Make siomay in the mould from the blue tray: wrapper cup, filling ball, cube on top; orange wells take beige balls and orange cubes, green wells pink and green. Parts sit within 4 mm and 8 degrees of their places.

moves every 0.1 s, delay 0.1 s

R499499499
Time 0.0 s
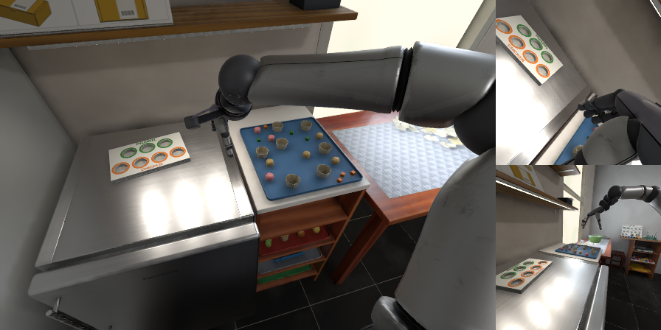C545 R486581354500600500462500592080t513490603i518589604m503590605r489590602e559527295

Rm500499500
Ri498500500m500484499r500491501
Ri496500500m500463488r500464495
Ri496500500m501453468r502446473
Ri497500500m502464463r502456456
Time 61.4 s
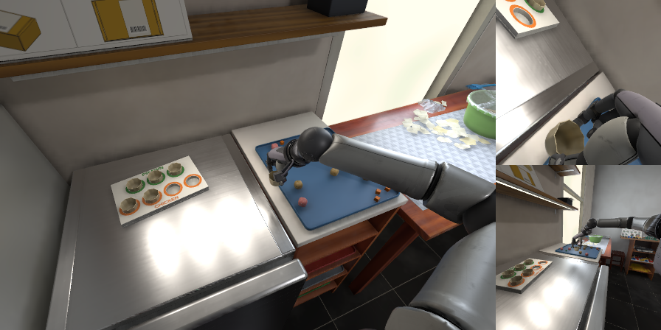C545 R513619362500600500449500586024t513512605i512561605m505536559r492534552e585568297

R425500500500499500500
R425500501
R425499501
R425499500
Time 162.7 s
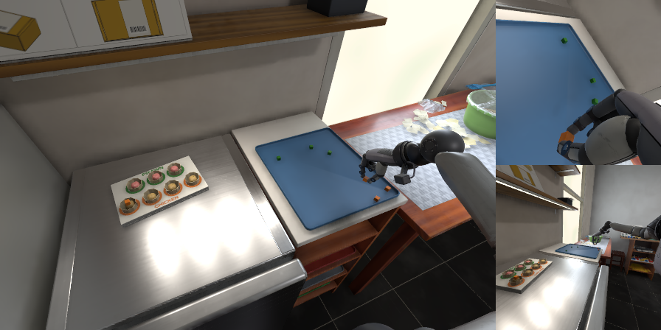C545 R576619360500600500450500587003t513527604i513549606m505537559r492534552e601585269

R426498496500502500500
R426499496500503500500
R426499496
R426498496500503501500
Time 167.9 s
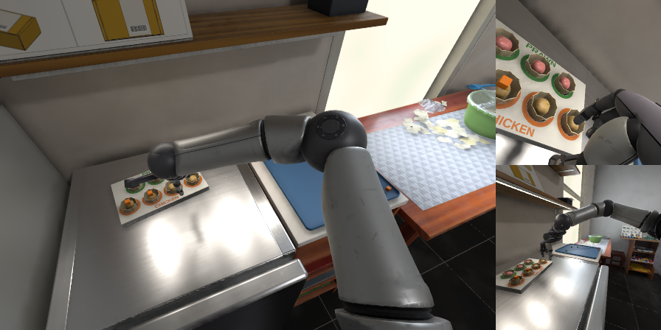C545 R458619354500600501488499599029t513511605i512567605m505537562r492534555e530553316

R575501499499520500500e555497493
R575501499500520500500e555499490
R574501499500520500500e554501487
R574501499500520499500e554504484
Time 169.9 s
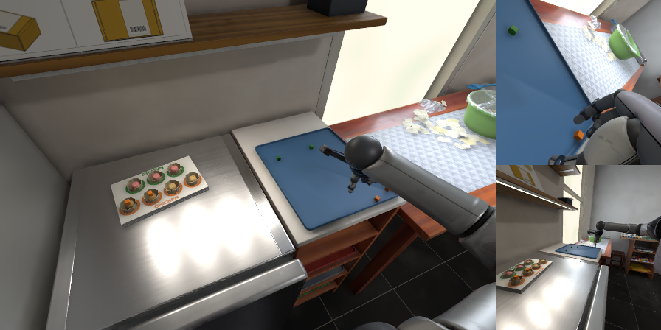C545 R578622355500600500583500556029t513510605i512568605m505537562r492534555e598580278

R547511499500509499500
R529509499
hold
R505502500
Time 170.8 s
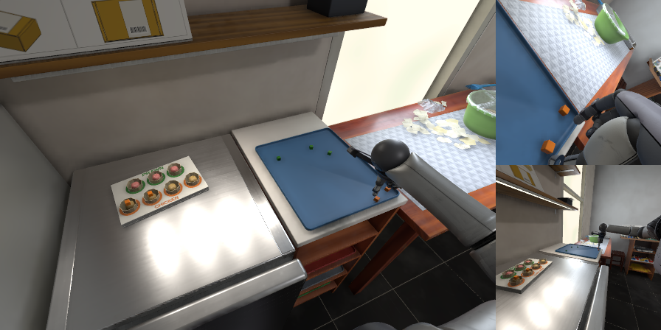C545 R594626355500600500588500547029t513510605i512568605m505537562r492534555e599585272

R496522498t500512500i500488500
R496525498t500511500i501487500
R497522499t500510500i501494500
R498514499t500504500i501494500
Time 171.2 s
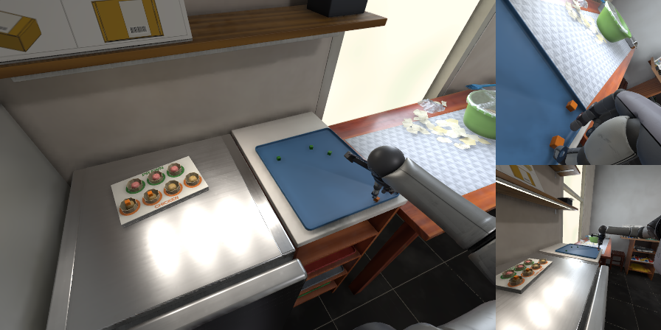C545 R593632355500600500588500547009t513523605i513554606m506537562r492534555e599585272

Rt500504500
Rt500503499i500495499
Rt500504499i500495499m500500498r500500498
Rt500504499
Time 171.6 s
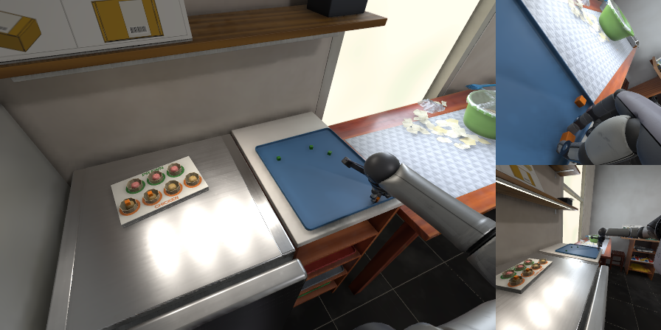C545 R593635355500600500588500547003t513527605i513550606m506537562r492534555e599585272

Rm500500497r500500497
hold
hold
Rt500503499
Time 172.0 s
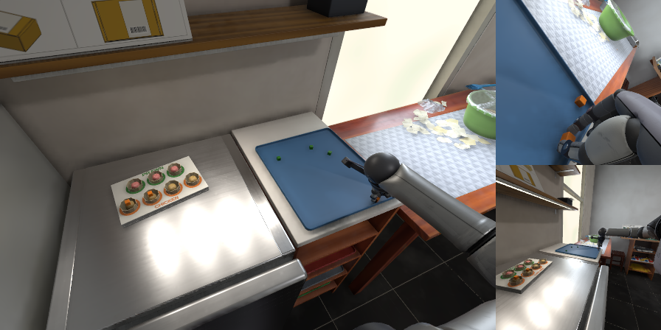C545 R593635355500600500588500547002t513528605i513549606m506537559r492534552e600585272

hold
R498499501t500502499i501498499
Rt500503499
Rt500504499i500497499
hold
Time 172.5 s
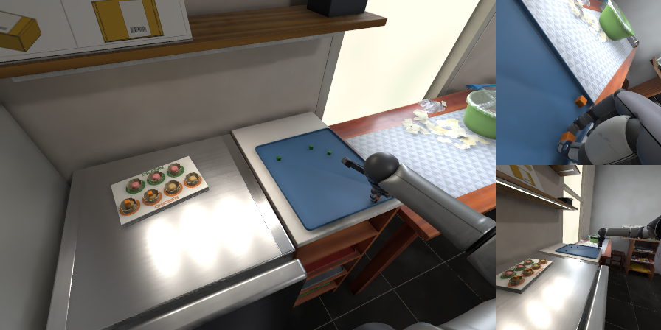C545 R592635355500600500588500547003t513528604i514549605m506537559r492534552e599585273

Ri500496499
hold
hold
R499487499
R496474500
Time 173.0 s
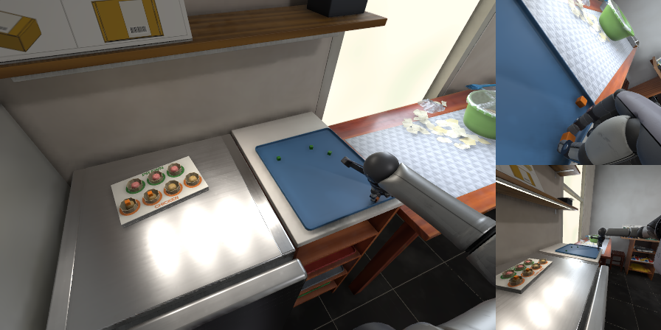C545 R592635355500600500588500547002t513528604i513549605m506537559r492534552e599585273

R484461500500496500500
R469456501500492500500
R452463502500487500500
R438476502500483500500
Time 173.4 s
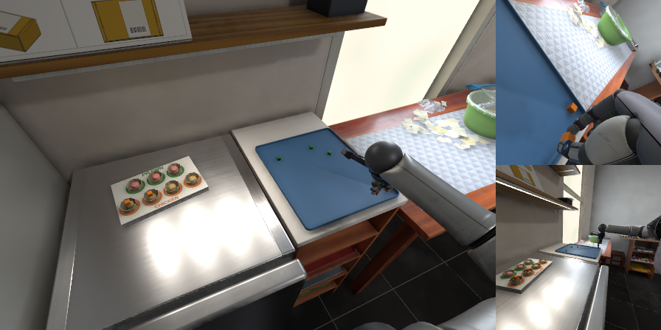C545 R588625355500600500587500550002t513528604i513549605m506537559r492534552e599584274

R430487503500480500500
R426494503500479500500
R424497503500479500500
R424498502500479500500
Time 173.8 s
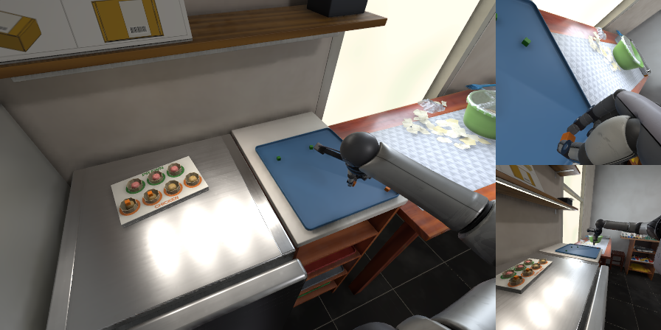C545 R568619356500600500575499566002t513528604i513549605m506537559r492534552e597577280

R424498502500479500500
R424498502499478501500
R424498503499478501500
R424498503500479501500
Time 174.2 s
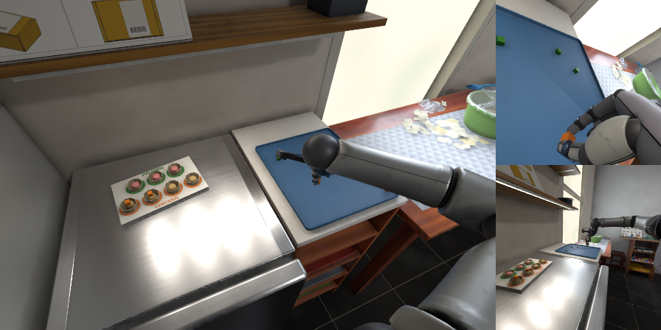C545 R544618357501600500557499582002t513528604i513549605m506537559r492534552e590566291

R424498503500479500500
R424498502500479500500e456478531
R424498502500478500500
R424498502500478501500
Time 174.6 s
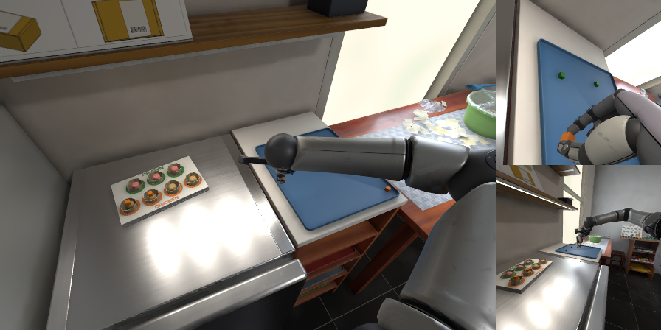C545 R520618359501600500537500593002t513528604i513549605m506537559r492534552e577556302

R423498502500478501500
R423498502500479501500e450491521
R424498503500479500500e448496519
R424498502500479500500e448499516
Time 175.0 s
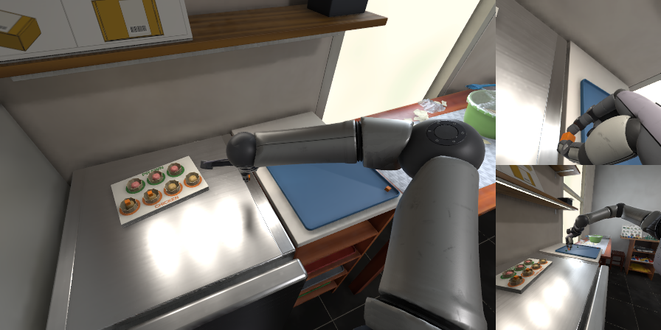C545 R493617360501600500511500599002t513528604i513549605m506537559r492534552e557551312

R424498502500478501500e448500513
R424497502500478501500e447503511
R424498502500479501500e446506508
R425501502501479501500e445511506
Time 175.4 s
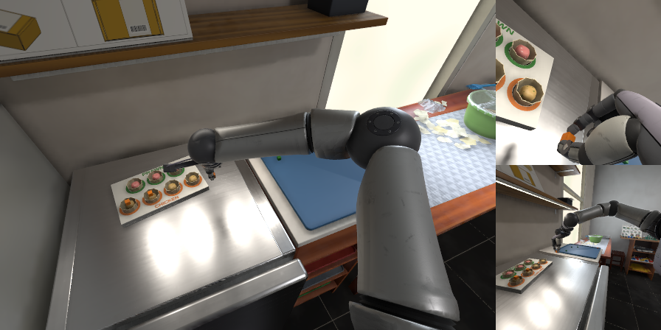C545 R472616361501600500490500599002t513528604i513549605m506537559r492534552e544551315

R429510502501481501500e447517504
R438520502501483500500
R457527501500488500500
R476529500
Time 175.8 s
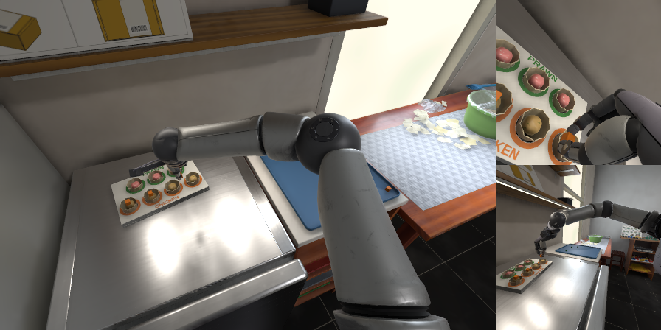C545 R447620362501600500467500594002t513528604i513549605m506537559r492534552e523557317

R490522499
hold
hold
hold
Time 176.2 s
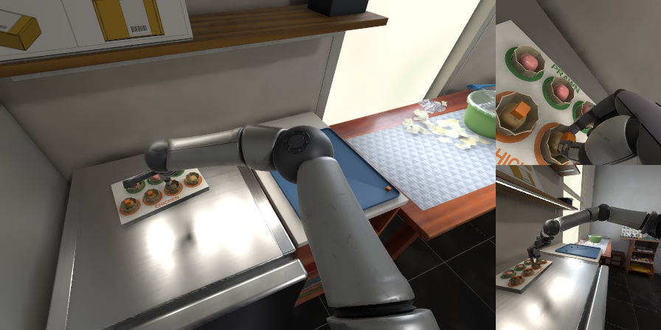C545 R443627362500600500463501593002t513528604i513549605m506537559r492534552e520560317

hold
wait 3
R501499498
hold
hold
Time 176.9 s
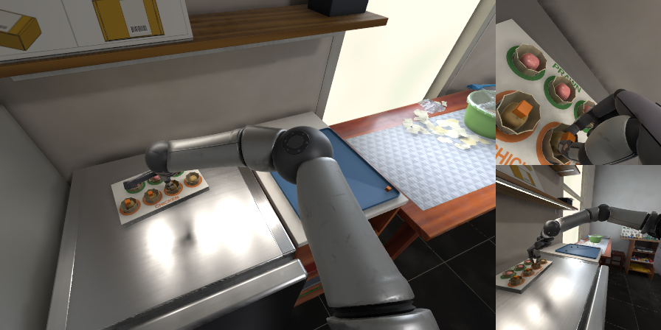C545 R443627362500600500463500593002t513528604i513549605m506537559r492534552e521560317

R500498499
hold
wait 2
R500500499t499502499
Rt500501500i500499500
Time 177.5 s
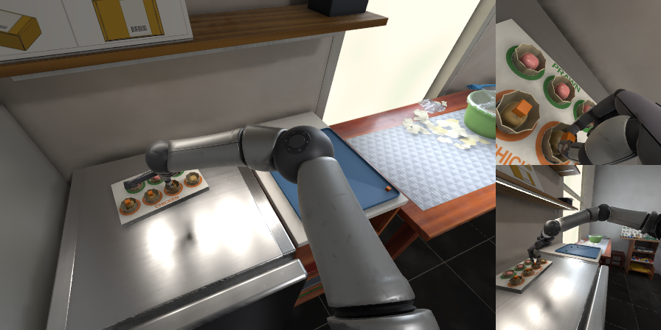C545 R444627362500600500463500593002t513528604i513549605m506537559r492534552e521560317

Rt500499500i500501500
R500498499t501498500i500502500
R503488499t500497500i499504500
R509477499t500496500i499505500
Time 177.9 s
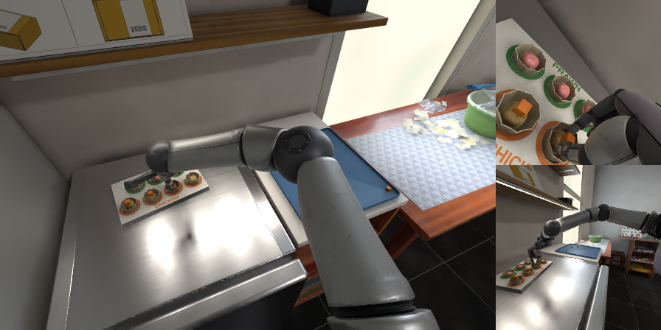C545 R444626362500600500463500593006t513526604i513551605m506537559r492534552e521559317

R527473499t500496500i500506500m500500502r500500502e531486501
R546477499500498500500t500497500
R562485500t500498500i500503500m500500503r500500503
R570492499500497500500
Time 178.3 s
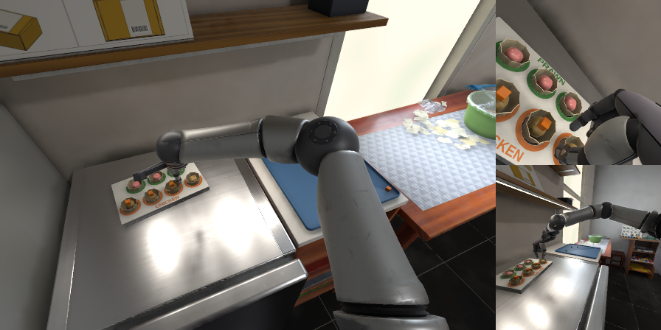C545 R453620363500600500462500593012t513522604i513557605m506537560r492534554e529556317

R573497499500497500500e571498490
R574500499500497500500e571504486
R574501499500497500500e570508481
R574501499500497500500e568511476
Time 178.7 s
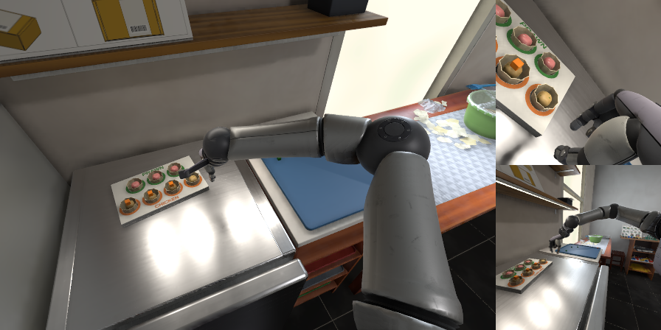C545 R476619363500600500459500591013t513521604i513558606m506537562r492534555e551554315

R574501498500497500500
R574501499500497500500
R574501499500496499500
R574501499
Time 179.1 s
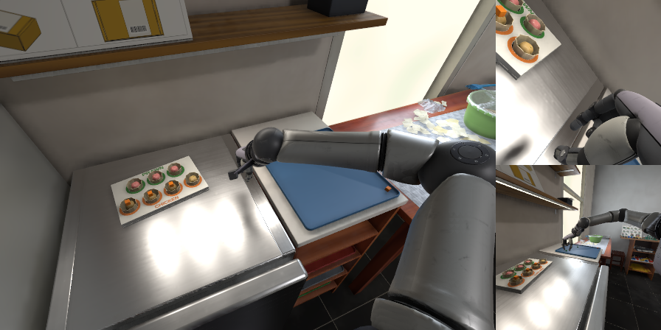C545 R500619363500600501456499590013t512521604i513558606m506537562r492534555e572558306

R573501499499497500500
R573501499499497500500
R574501500500497500500
R574501500500496499500
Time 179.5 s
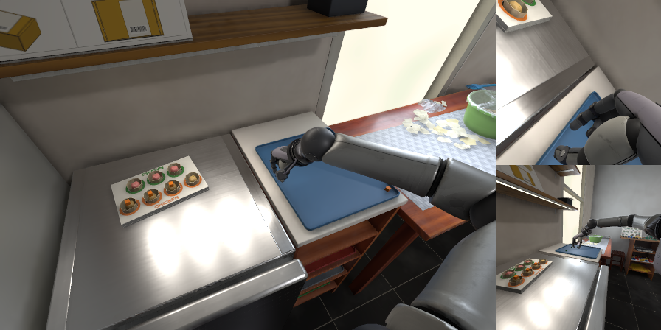C545 R527620363499600500453500588013t512521604i513558606m506537562r492534555e591569290

R574502500500496499500
R574501500
R574501500500497500500
R574501500500497500500
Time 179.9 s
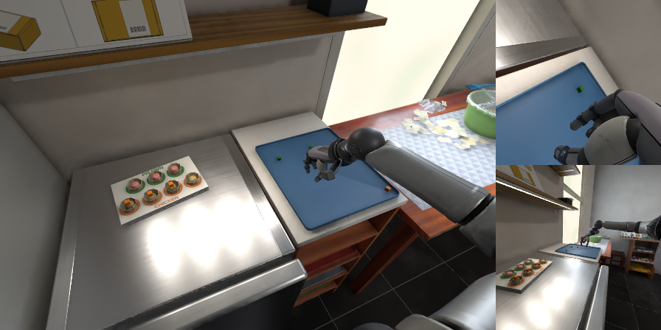C545 R548620364500600500450500587013t513521604i513558606m506537562r492534555e597577281

R574502499500496499500
R574501500500496499500
R574501500
R574502500500497500500
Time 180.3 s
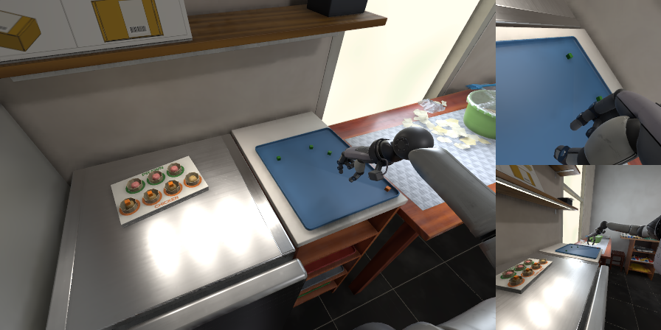C545 R575621364500600500447500584013t512521604i513558606m506537562r492534555e600584272

R573503500500497499500
R571505500500497499500
R559509500
R545512500
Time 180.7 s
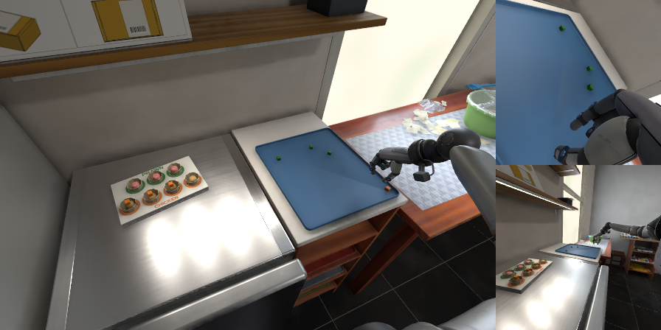C545 R598623364500600500444500583013t512521604i513558606m506537562r492534555e599583274

R528510500
hold
hold
hold
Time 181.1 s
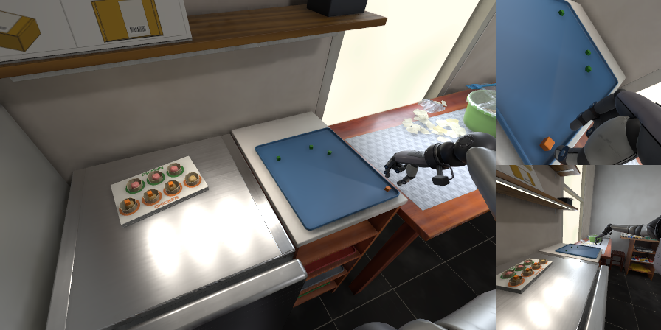C545 R605625364500600500444500583013t513521604i513558606m506537562r492534555e599582276

hold
R499500499500499500500
hold
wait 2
R498508498t500501500i500499500
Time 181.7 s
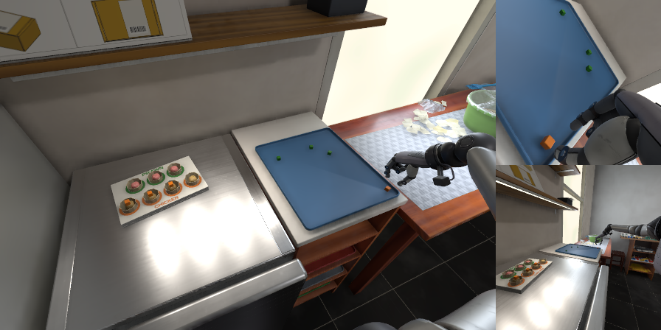C545 R605625364500600500443500582013t513521604i513558606m506537562r492534555e599582276

R497517497500501500500
R498524497
R498524498
R499517499
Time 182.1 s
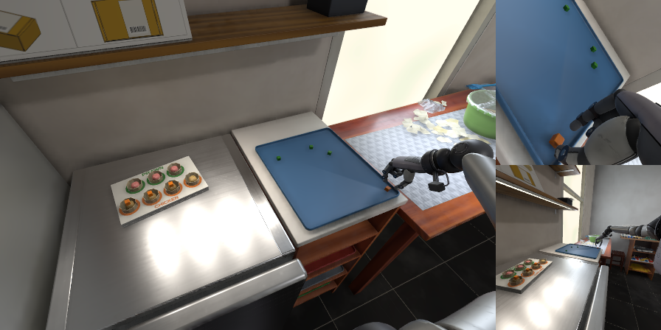C545 R605631363500600500444500583012t513522604i513557606m506537562r492534555e599582275

hold
hold
hold
R499500499
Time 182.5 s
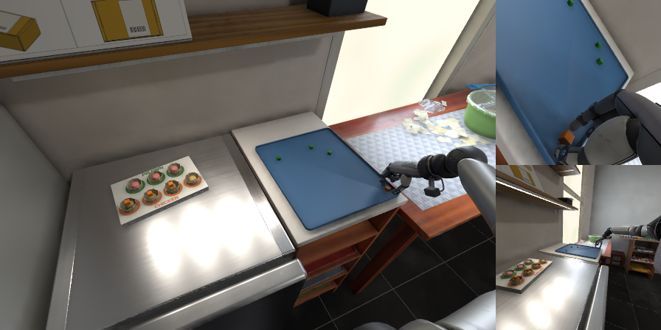C545 R605634363500600500444500583012t513522604i513557606m506537562r492534555e599583275

hold
Rt500504500i500495500
Rt500505500
Ri500494500
Rt500504500i500496500
Rt500503499i501495499r500500499
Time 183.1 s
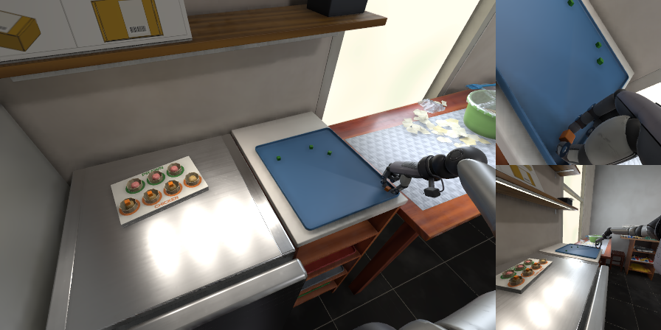C545 R605634363500600500444500583005t513527604i513551606m506537562r492534555e599583275

Rt500502500i500498500r500499500
Rt500503499i501495499
Rm500500498r500500499
Rt500504499r500500498
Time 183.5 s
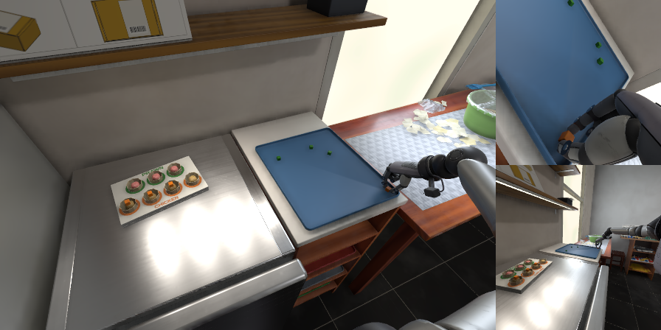C545 R605634363500600500444500583003t513528604i513550606m506537562r492533555e599583275

Rm500500497
Rr500500498
Rr500501498
hold
hold
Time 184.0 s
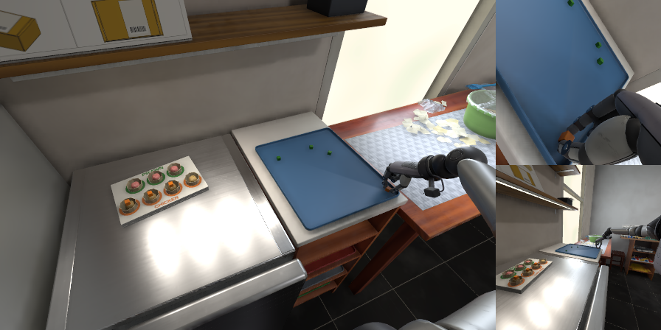C545 R605634363500600500444500583002t513528604i514549606m506537559r492534552e599583275

hold
Rt501503499
R498499500
hold
R497499500t500504499
R498499500
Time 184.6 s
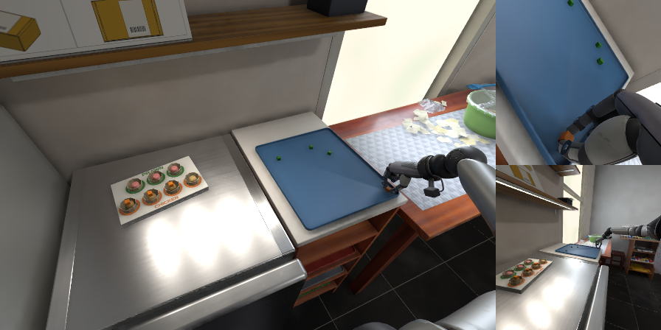C545 R605634363500600500444500583002t513528604i514549606m506537559r492534552e599583275

hold
hold
R498487499
R496474499
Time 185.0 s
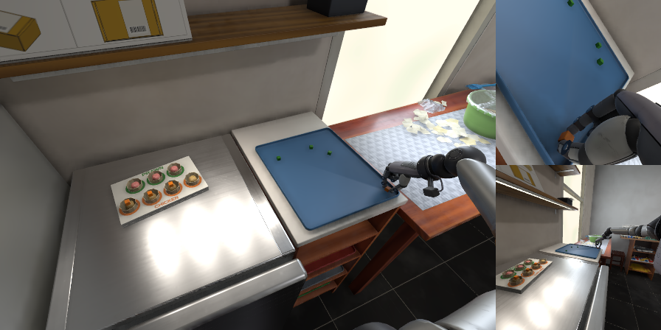C545 R605634364500600500444500583002t513528604i514549606m506537559r492534552e599583275

R485461500
R470456501
R453463502500501500500
R439475502
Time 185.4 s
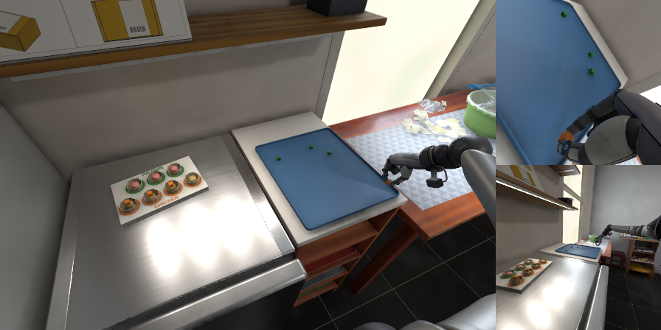C545 R599623364500600500444500583002t513528604i514549606m506537559r492534552e599583274

R431486502
R427493502500501500500
R425496503500501500500
R424498503500502500500
